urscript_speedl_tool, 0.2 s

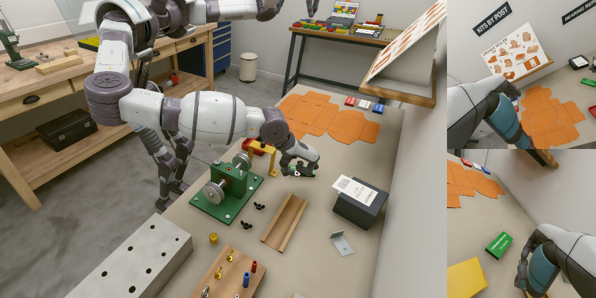R 253 601 603, 0 100 -1, 100 0 3, 5, tips 24 40 133, 27 76 135, 9 56 78. L 293 193 1154, 0 100 -1, -91 0 42, 119, tips 22 14 152, 30 -130 154, 6 -130 154. Base. Camera 656, 0 63 78, 100 0 0

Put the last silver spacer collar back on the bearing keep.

speedl(in_tool([-0.030, -0.162, -0.120, 0.00, -0.02, -0.79]), a=5) # right
rq_move(255) # right
set_thumb([0.000, 0.000, 0.000]) # right
set_index([0.000, 0.000, 0.000]) # right
set_middle([0.000, 0.000, 0.000]) # right
speedl(in_tool([0.000, 0.000, 0.000, 0.00, 0.00, 0.00]), a=5) # left
rq_move(0) # left
set_thumb([0.000, 0.000, 0.000]) # left
set_index([0.000, 0.000, 0.000]) # left
set_middle([0.000, 0.000, 0.000]) # left
set_base([0.000, 0.000, 0.00])
